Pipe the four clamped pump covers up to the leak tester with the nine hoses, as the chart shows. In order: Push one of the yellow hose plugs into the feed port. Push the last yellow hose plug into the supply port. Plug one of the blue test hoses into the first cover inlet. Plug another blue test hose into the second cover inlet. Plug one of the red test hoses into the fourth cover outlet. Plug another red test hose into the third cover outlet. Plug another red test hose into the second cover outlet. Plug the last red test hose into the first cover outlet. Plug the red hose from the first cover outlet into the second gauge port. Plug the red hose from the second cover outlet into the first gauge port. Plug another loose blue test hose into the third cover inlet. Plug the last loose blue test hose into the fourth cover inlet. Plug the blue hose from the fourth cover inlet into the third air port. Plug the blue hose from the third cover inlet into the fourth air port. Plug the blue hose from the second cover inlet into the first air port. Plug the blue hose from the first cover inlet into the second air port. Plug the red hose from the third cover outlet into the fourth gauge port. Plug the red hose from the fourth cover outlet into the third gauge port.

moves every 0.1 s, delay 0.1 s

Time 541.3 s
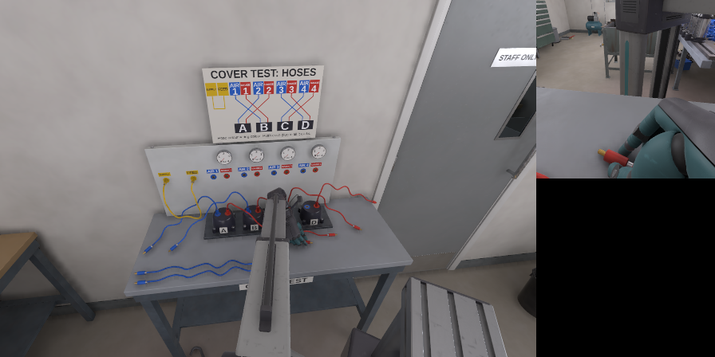C535 R539706427558581500494505400000t518538622i516561622m506536586r491531578l482532570e506660431 E436535

Rt503534481m501498496r500499496l502499496
Rm501498496r500499496l501499496
Rm500499496r500499496l502498501
Rm500499497
hold
Rl502500504
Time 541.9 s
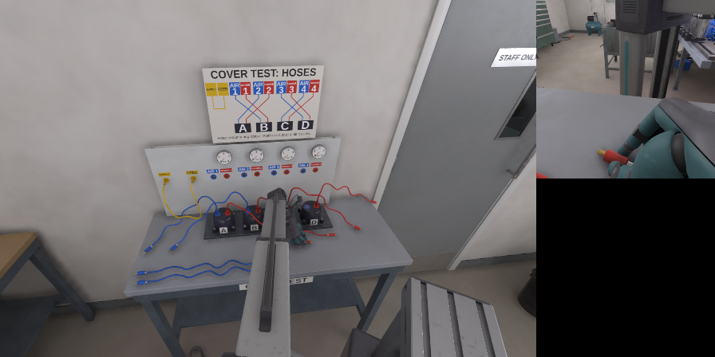C535 R539706427558581500494504400000t518539622i517560622m507533580r492529572l484530564e506660431 E436535

Rl502500504
Rl502500504
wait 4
Rt496494500i499501500m500503507r499501503l499504503
R500500500t496489500i499505501
Rt495486499i498507501r499501503
R499499500t496487499i499507501m500501503r500501502l500501500
Rt497489499i499507500l500501501
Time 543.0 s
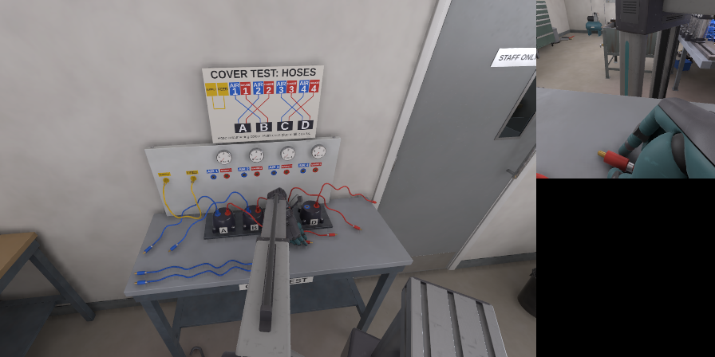C535 R539706427558581500494504400005t515530621i516564622m507536585r491531577l482531570e507660431 E436535

R499498500
R498497500t501500500i499500500l500501501
R497495499t502516497i502485497m500500498r500499498l501501499
R495491499t505534489i506466489m500499496r500499496l501500497
R494488499t501500501i500501500m500501501r499500500l500501501
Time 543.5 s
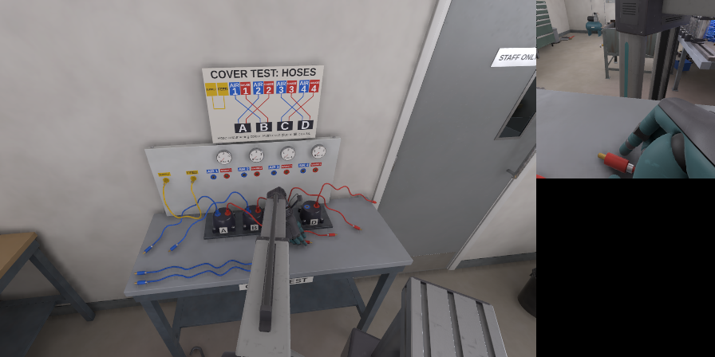C535 R538704427558581500494504400004t515530620i516561622m507536586r492531578l482532570e506659431 E436535

Rt500492504
R498497500t499489504r500500502l500501502
Rt500495502
hold
hold
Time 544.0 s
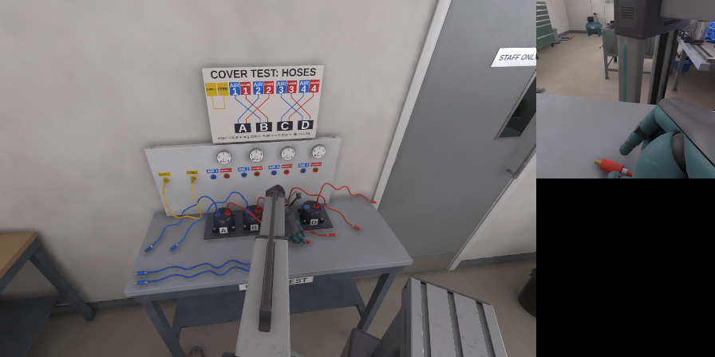C535 R537702427558581500494504400007t515529622i515566623m507537587r491531578l482533570e505656431 E436535

R500499500499499503500
R501499500499497506500
R501499500499496508500l500500501
R501499500498496509500
R501502500498497508500
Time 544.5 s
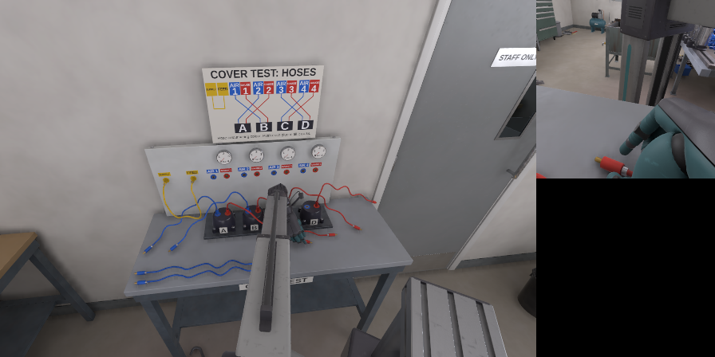C535 R537702427551586501498502400009t515528622i515566623m507537587r492531578l482533570e507655430 E436535

R501506500499498506500
R502510500
R501511500499500501500
R500507500
hold
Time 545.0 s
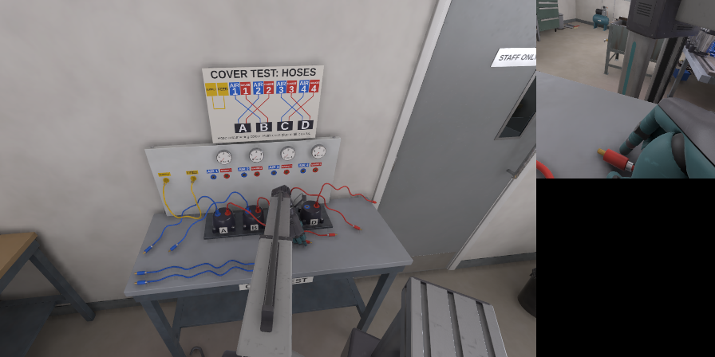C535 R538705427544590500500500400008t516529622i515566623m507537587r492531578l481532571e510656431 E436535

hold
R499502500500500499500t499503500
R499502500499500498500t499504500i500498500
R499501499499500498500
Rt498504500
Rt498504500i500497500
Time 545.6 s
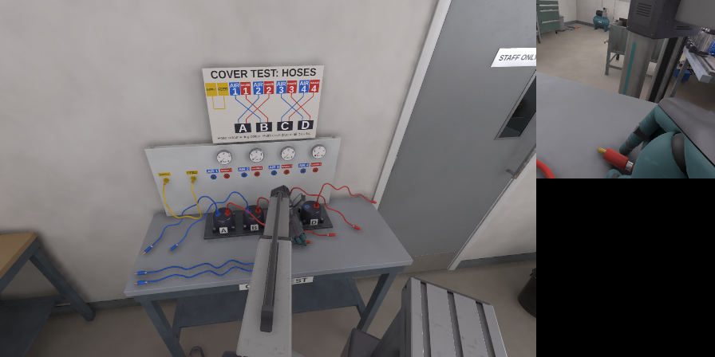C535 R538706427546589500500500400006t517531622i515565623m507537587r492531578l481532571e510657431 E436535

Rt498504500i501495499
Rt498504500
Rt498504500i501496499
Rt498500500i499507501
Rt499512495i500495499m500499498r500500498l501500499
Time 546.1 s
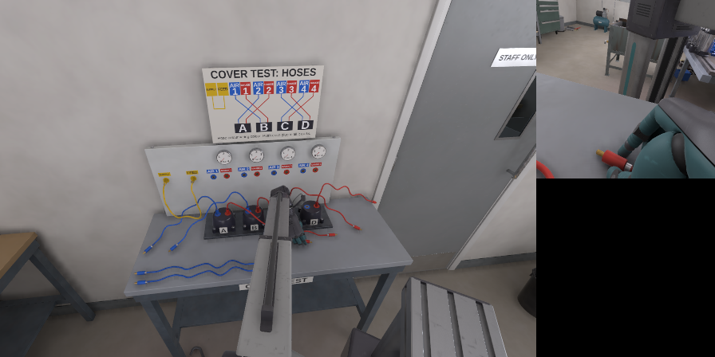C535 R538705427546589500500500400000t517533622i516561622m507537587r492531578l481532571e510657431 E436535

Rt501524489i503481494m500498496r500499496l501499496
Rt503532483i506468488m500498496l502499496
Rt502526487i505473490m500498496r500499496l502499496
Rt501518492i503481494m500498496r500499496l502500496
Rt500513496i502487497m500498496r500499496l501499496
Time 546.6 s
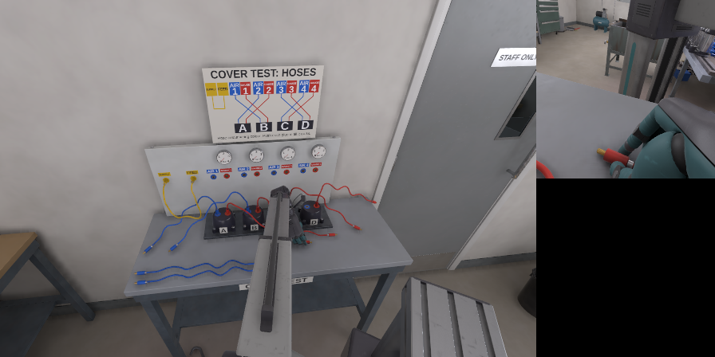C535 R538706427546589500500500400000t517539620i516561622m507535583r492530575l483531566e510657431 E436535

Rt500513495m500499496r500499496l502498501
Rl502498502
hold
Rl501500504
hold
Rl501500504
hold
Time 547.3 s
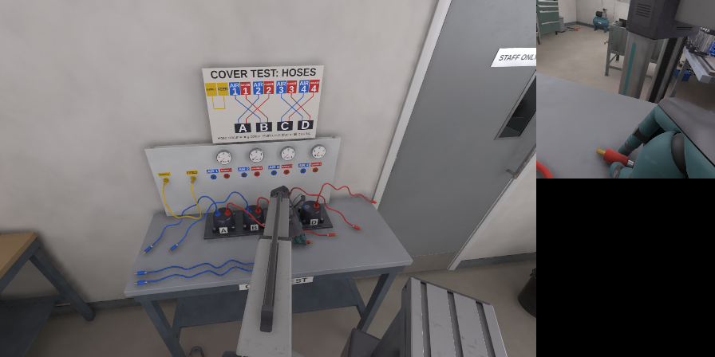C535 R538706427546589500500500400000t516539621i516562622m507533578r492529573l484528566e510657431 E436535

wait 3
R499495500
R499489500501500500500
R499485500
R499485499501499500500
R499490500
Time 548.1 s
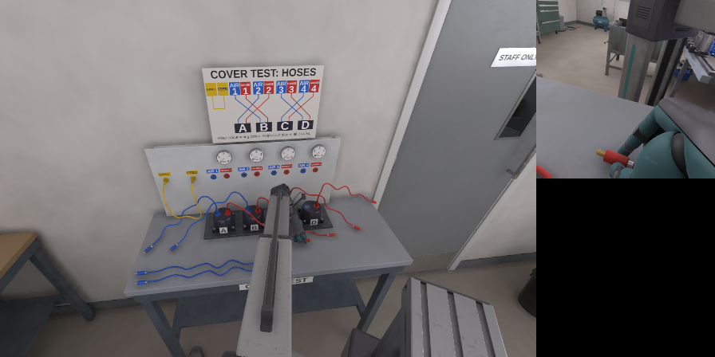C535 R538702427546589501500501400000t516538621i516561622m507533578r492529573l483528566e510654430 E436535

R499495500
hold
hold
R498489499502499500500
R496477499505496501500
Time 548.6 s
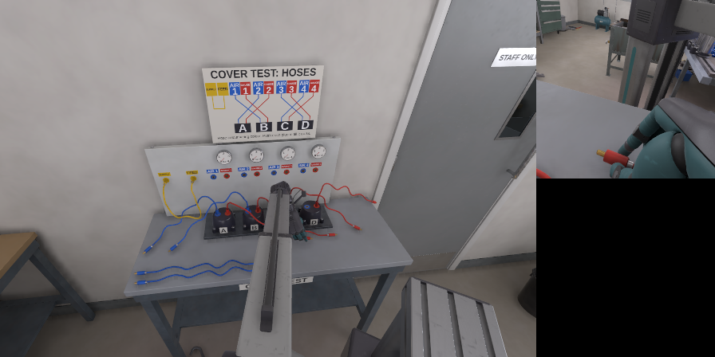C535 R538699427546589501501501400000t516538621i516561622m507533578r492529573l483528566e509651430 E436535

R491465499507491503500
R486458499509486504500
R482453500511482505500
R481451500512480505500
R481451500512479505500
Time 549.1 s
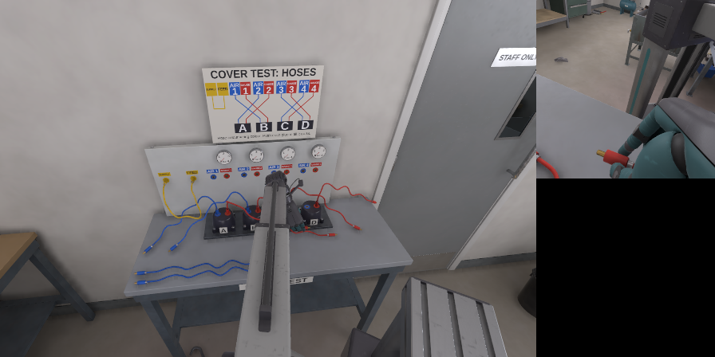C535 R533681428538590522519515403000t516538621i516561622m507533578r492529573l483528566e504632418 E436535

R480451500512479504500
R480451501512479502500
R480451501512479501500
R480451501512479500500
R480452502512478499500
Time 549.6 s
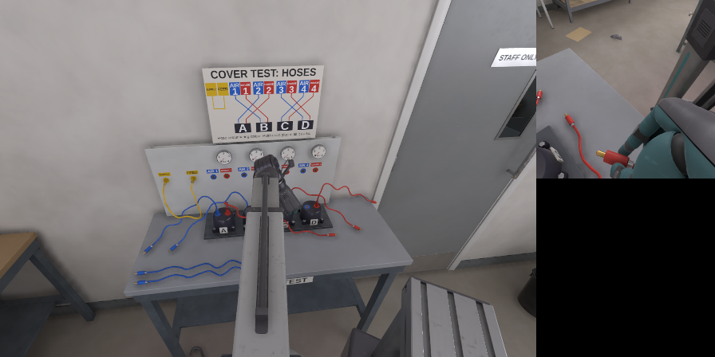C535 R524658429520585549549535420000t515538621i516561622m507533578r492529573l483528566e496607399 E436535

R479454504511478498500
R477458507510478497500
R473477517506478496500
R469497528502477495500
R465510536499477494500
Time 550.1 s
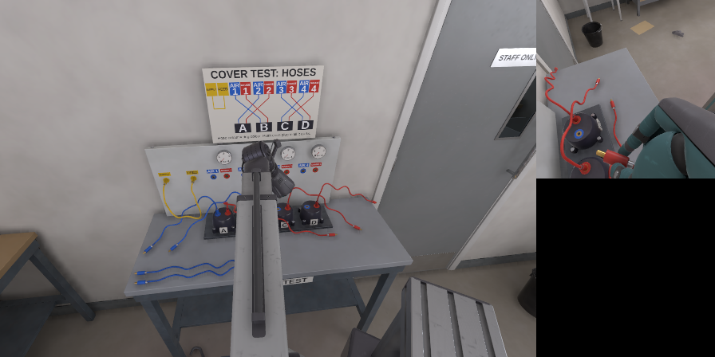C535 R511633434496573568578545456000t515538621i516561622m507533578r492529573l483528566e490593386 E436535

R465516537498477494500
R465518537498478494500
R468518536498480494500
R475518533498483495500
R483519530498486496500
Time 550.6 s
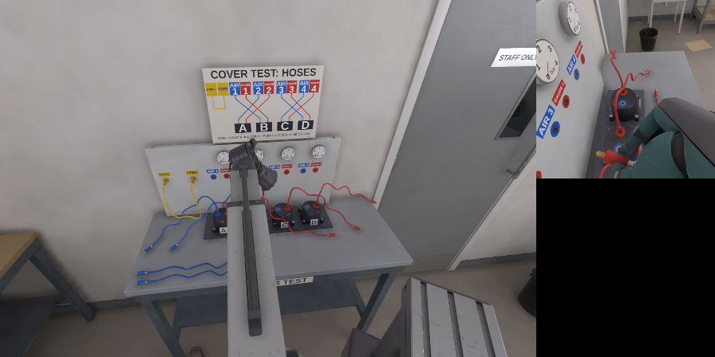C535 R493641452478577560593534490000t515538621i516561622m507533578r492529573l483528566e480599397 E436535

R490519527498488496500
R494520525498490496500
R496518522498492496500
R497515518498494497500
R498508511499496499500
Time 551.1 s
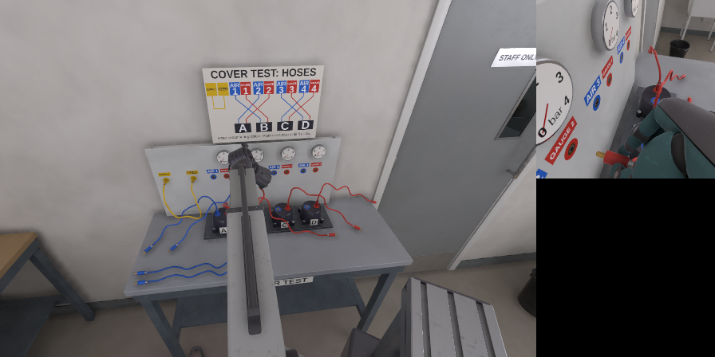C535 R488650465473580553596528508000t515538621i516561622m507533578r492529573l483528566e478607409 E436535

hold
hold
hold
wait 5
R499500500500500499500
R499500500500500497500
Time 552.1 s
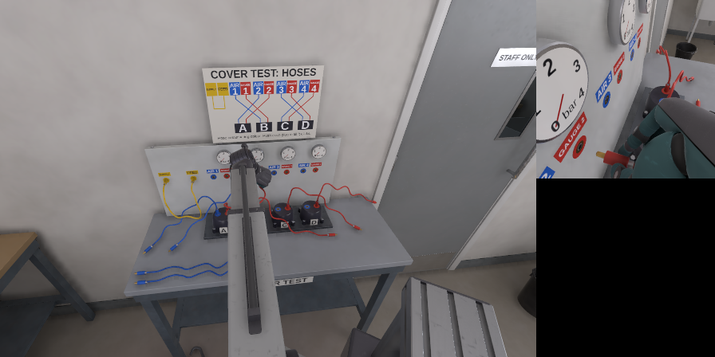C535 R487653468471581550596526512000t515538621i516561622m507533578r492529573l483528566e478609412 E436535

R498499500500499495500
R497499500500499494500
R497499500501499493500
R497500500501499493500
R498500500500499493500
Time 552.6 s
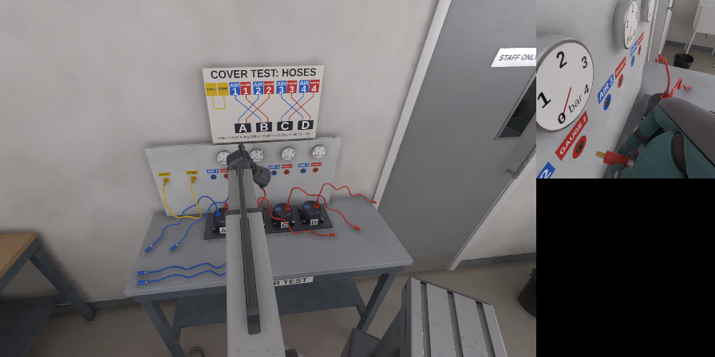C535 R487653468477583550597520513000t515538621i516561622m507533578r492529573l483528566e475610412 E436535

R498500500500499494500
R498499500500499494500
R498499500500499494500
R498499500500499493500
R497500500501499493500
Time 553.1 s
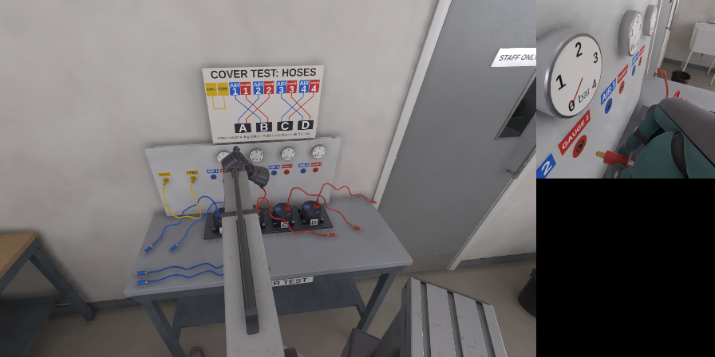C535 R487653468486585550599507515000t515538621i516561622m507533578r492529573l483528566e472611411 E436535

R497500500501499493500
R498500500500499494500
R498500500500499494500
R498500500500499494500
R498500500500499493500
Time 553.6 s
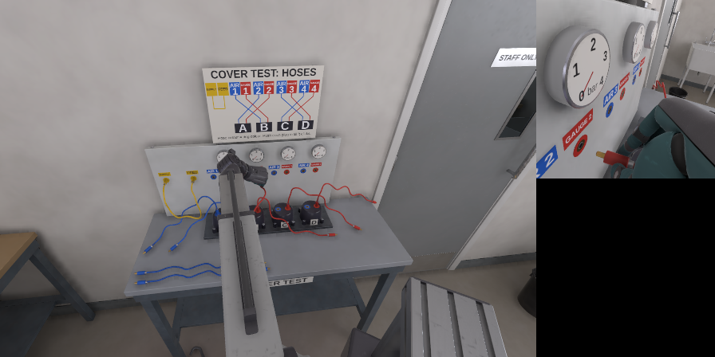C535 R487653468495586550598495517000t515538621i516561622m507533578r492529573l483528566e468614411 E436535

R498500500500499493500
R498500500501499494500
R498499500501499494500
R498499500500499493500
R498500500500499493500
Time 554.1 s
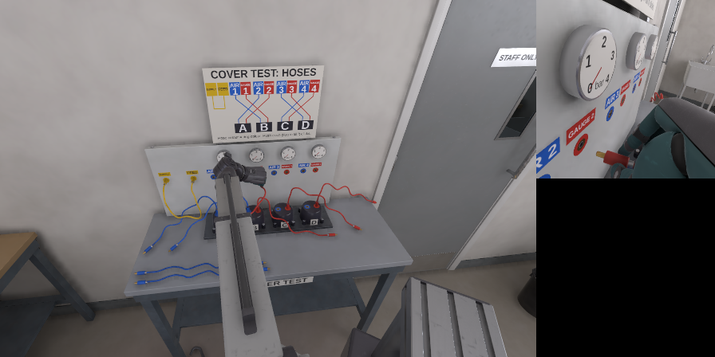C535 R487653468504586551597484519000t515538621i516561622m507533578r492529573l483528566e465617410 E436535

R498501500500499494500
R497500500500499494500
R497500500500499493500
R498500500500499493500
R499500500501499494500
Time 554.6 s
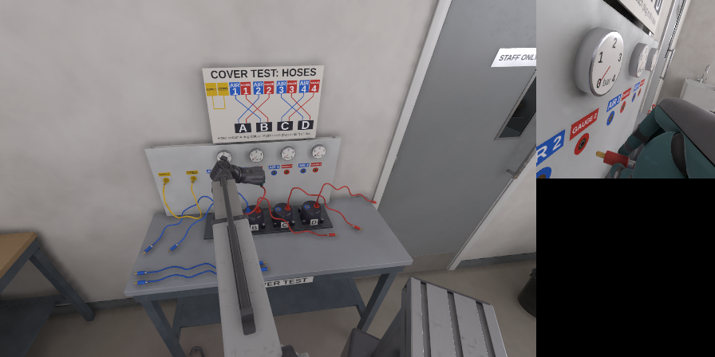C535 R487653468514585551594472521000t515538621i516561622m507533578r492529573l483528566e461620410 E436535

R498500500501499494500
R498500500500499493500
R498500500500499493500
R498500500500499494500
R498500500500499494500
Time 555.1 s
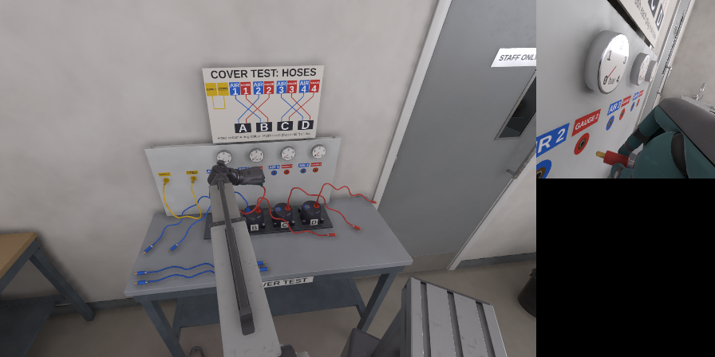C535 R487653469523583552589461523000t515538621i516561622m507533578r492529573l483528566e459623409 E436535

R498500500500499493500
R498500500500499493500
R498500500501499494500
R498500499501499494500
R498500499500499494500
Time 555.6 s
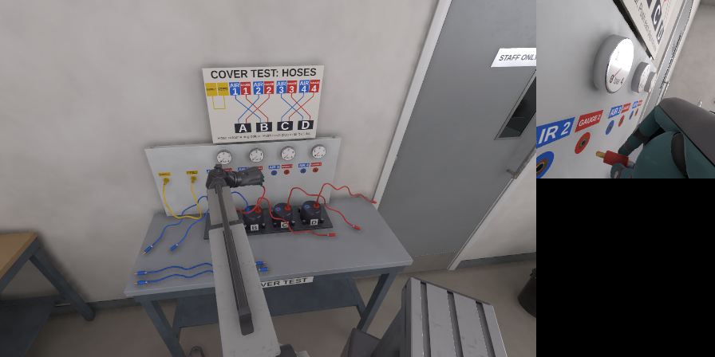C535 R487653469531579552584451524000t515538621i516561622m507533578r492529573l483528566e457627409 E436535

R498500500500499493500
R498500500500499493500
R498500500500499494500
R498501500500499494500
R498501500500499493500
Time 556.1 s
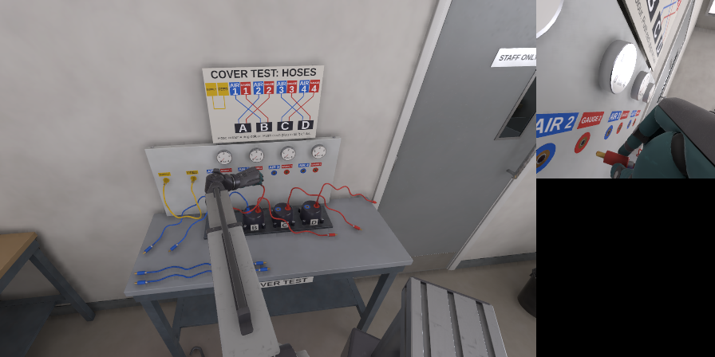C535 R487653468539575553577442526000t515538621i516561622m507533578r492529573l483528566e455630408 E436535

R498500500501499493500
R498500500501499494500
R498500500500499494500
R498500500500499493500
R498501500500499493500
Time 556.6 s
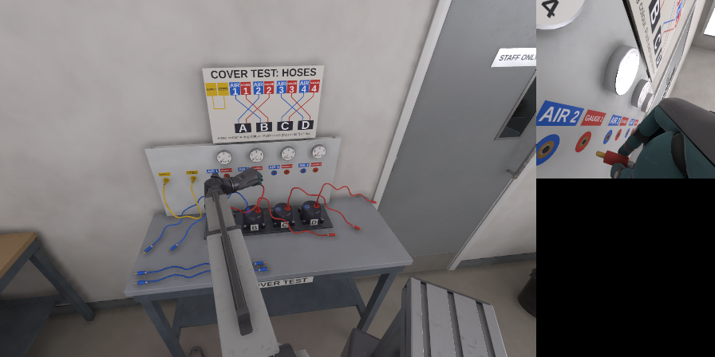C535 R487653469546570554569433527000t515538621i516561622m507533578r492529573l483528566e454635407 E436535

R499501500500499494500
R499500500500499494500
R499500500500499493500
R498500500501499493500
R498501500501499494500
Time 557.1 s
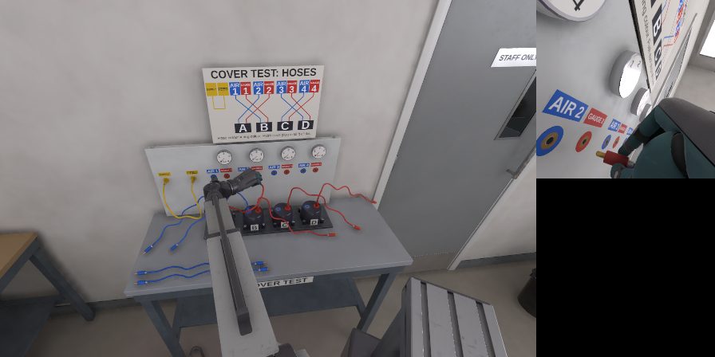C535 R487653469553565555561426528000t515538621i516561622m507533578r492529573l483528566e453639407 E436535

R498501500500499494500
R498500500500499493500
R498500500500499493500
R499501500500499494500
R499501500500499494500
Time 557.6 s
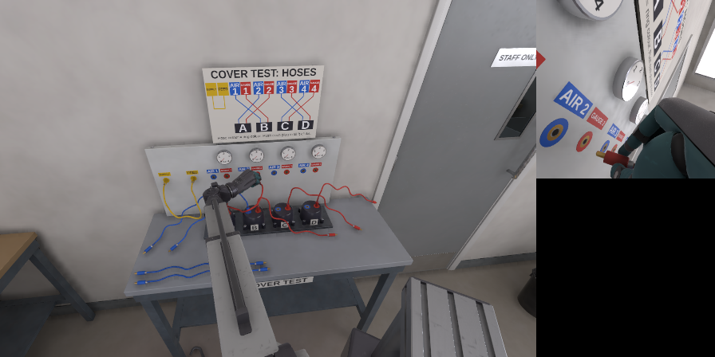C535 R487653469560557557550419529000t515538621i516561622m507533578r492529573l483528566e453643406 E436535

R499500500500499493500
R498500500501499493500
R498500500501499494500
R498501500500499494500
R499501500500499494500
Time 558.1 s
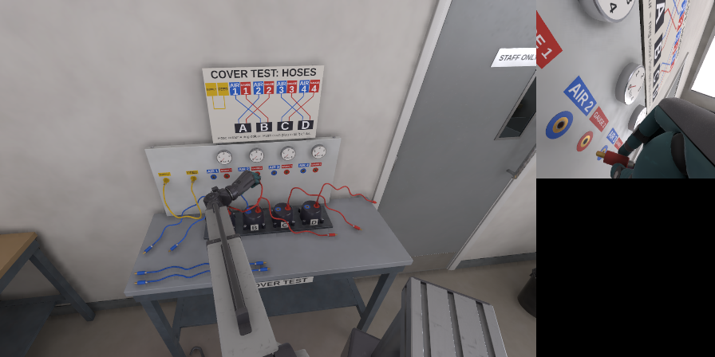C535 R487653469565549558540413529000t515538621i516561622m507533578r492529573l483528566e453647406 E436535

R499501500500499493500
R499500500500499493500
R498500500500499494500
R498501500500499494500
R499501500501499493500
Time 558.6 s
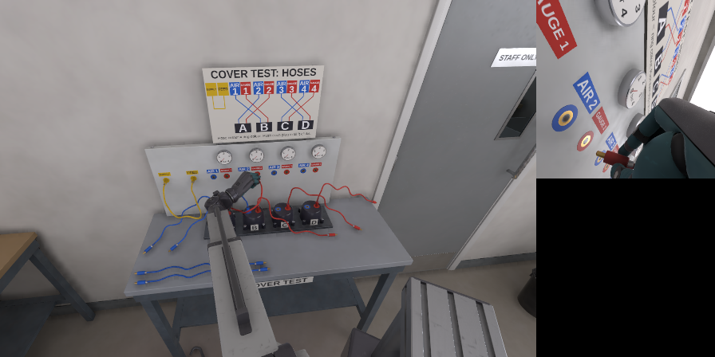C535 R487653469569542559530409530000t515538621i516561622m507533578r492529573l483528566e454651405 E436535

R499501500501499493500
R498500500500499494500
R498500500500499494500
R499501500500499493500
R499501500500499493500
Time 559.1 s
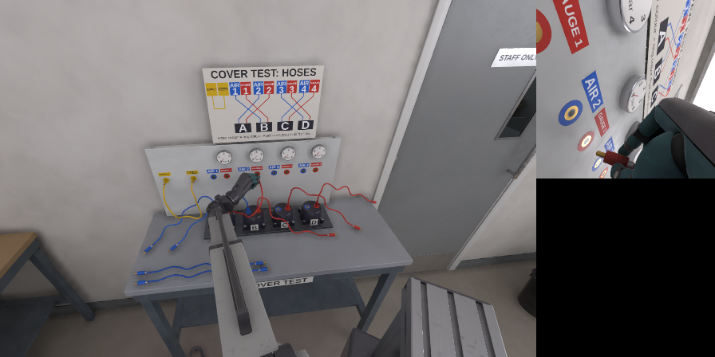C535 R486653469572533561518406530000t515538621i516561622m507533578r492529573l483528566e455656404 E436535

R499501500500499494500
hold
hold
hold
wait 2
R498500500500499497500
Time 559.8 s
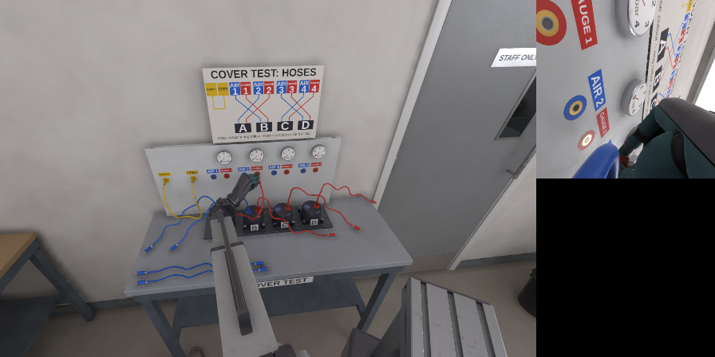C535 R487653469574528562510405530000t515538621i516561622m507533578r492529573l483528566e457658404 E436535

R498500500500499494500
R499501500500499493500
R499501500501499493500
R499501500501499493500
R499500500500499494500
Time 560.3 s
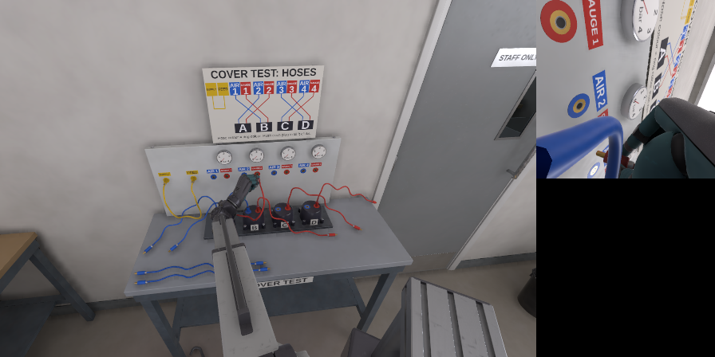C535 R487653469575521563501405530000t515538621i516561622m507533578r492529573l483528566e458661404 E436535

R499500500500499494500
R499501500500499493500
R499501500501499493500
R499501500501499494500
R499501500500499494500
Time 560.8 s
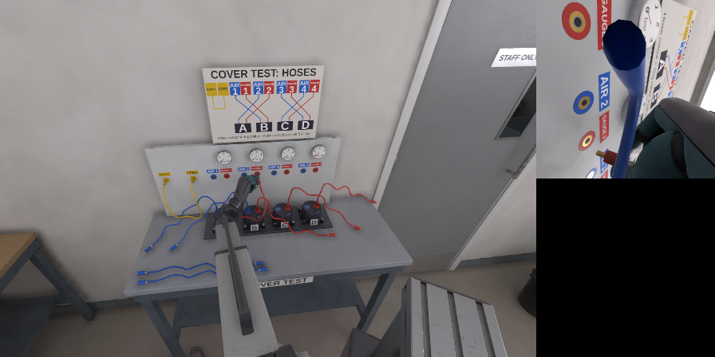C535 R487653469576511564490405529000t515538621i516561622m507533578r492529573l483528566e460665403 E436535

R500501500500499493500
R500501501501500492500
R500501501501500492500
R500501501501499492500
R500501501501499492500
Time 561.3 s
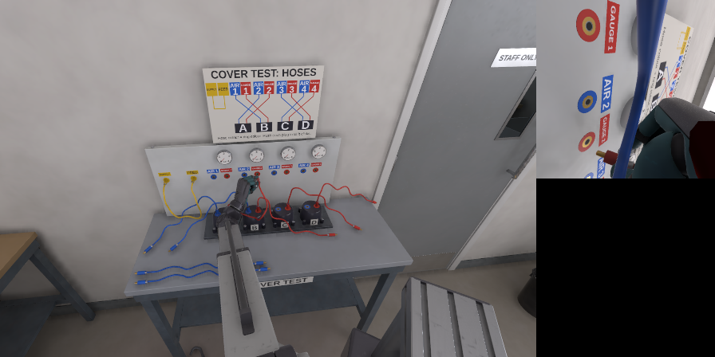C535 R486653469575504566479407529000t515538621i516561622m507533578r492529573l483528566e463667403 E436535

R500501501501500493500
R499501501501500493500
R499500500501499493500
R499500500501499493500
R499501500501499493500
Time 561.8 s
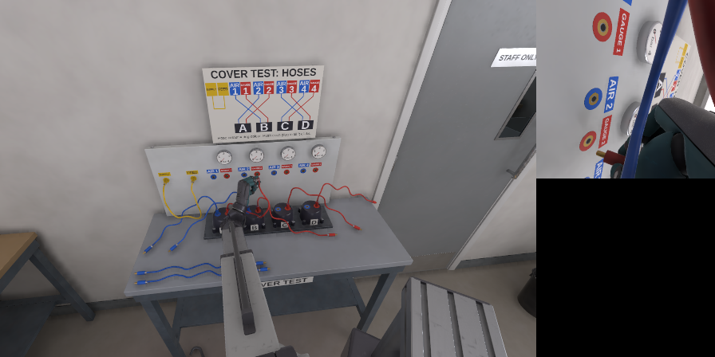C535 R487653469575495566468409528000t515538621i516561622m507533578r492529573l483528566e466671403 E436535

R499501500501499493500
R499502500500499493500
R499502501501499493500
R499501501501499493500
R499500500501499493500
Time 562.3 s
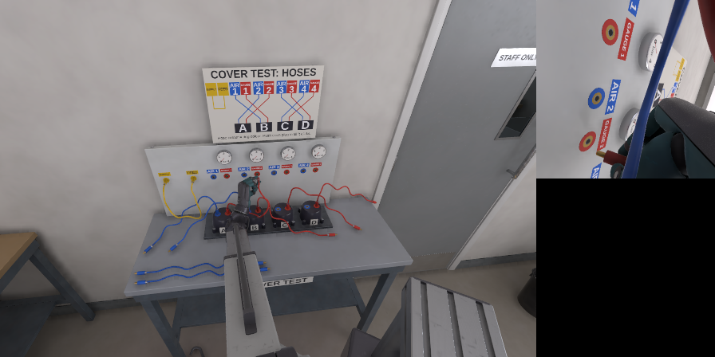C535 R487654469572485568456414527000t515538621i516561622m507533578r492529573l483528566e470673402 E436535

R499500500500499493500
R500501500500499493500
R500501500501499494500
R499501500501499494500
R499501500500499493500
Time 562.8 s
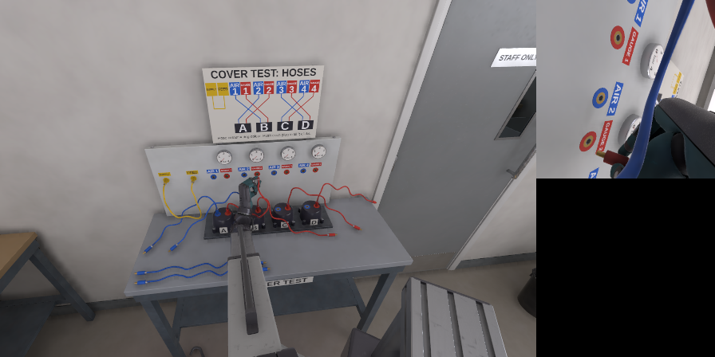C535 R487654469568476569446420525000t515538621i516561622m507533578r492529573l483528566e474676402 E436535

R499501500500499493500
R499500500501499494500
R500500501501499493500
R502501501501499492500
R503501501501499491500
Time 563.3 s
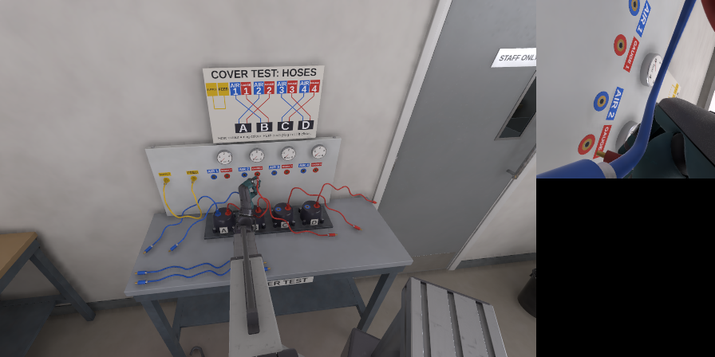C535 R486653469564470570438425524000t515538621i516561622m507533578r492529573l483528566e476677402 E436535

R504501502502498489500
R505501502502498488500
R506501503503497486500
R507500503504497484500
R508500504504496483500
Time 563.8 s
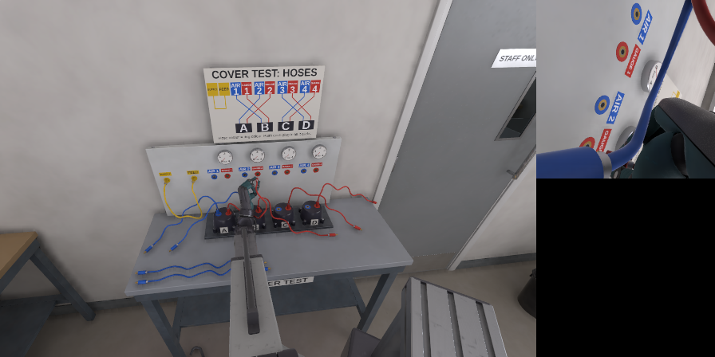C535 R485654468563468571435429526000t515538621i516561622m507533578r492529573l483528566e477677401 E436535

R509500504505496482500
R512500505505496481500
R516500505505496481500
R518499506507496482500
R519499507508496482500
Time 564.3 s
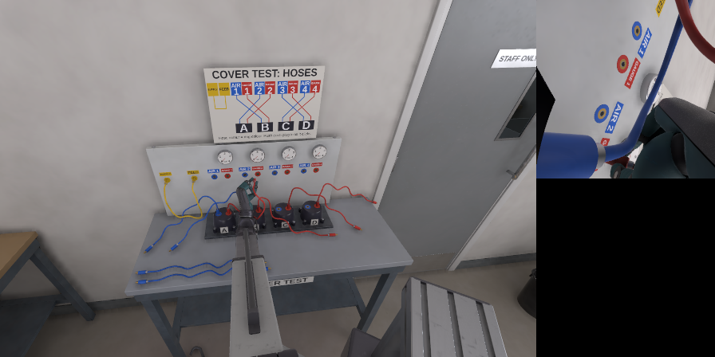C535 R483654468558464573427437526000t515538621i516561622m507533578r492529573l483528566e480677400 E436535

R520498508509497482500
R522498509510497482500
R524498510511497482500
R521496510513496482500
R498500501501499498500
